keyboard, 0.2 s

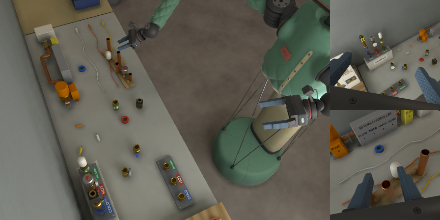R -175 1349 1238, -84 53 -8, -9 0 100, 42. L 385 862 513, -92 38 2, 18 38 91, 110. Base. Camera 1523, 5 86 51, 100 -6 0

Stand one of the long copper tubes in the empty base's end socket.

R> a1 f18 s5
